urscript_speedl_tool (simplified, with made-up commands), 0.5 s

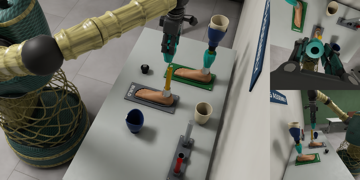R 139 829 849, 0 100 0, -37 0 -93, 50. Base. Camera 1192, 0 80 60, 100 0 0

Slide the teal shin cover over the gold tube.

speedl(in_tool([0.030, 0.035, 0.019, 0.00, 0.00, 0.00]), a=5)
rq_move(164)
set_base([0.000, 0.000, 0.000])
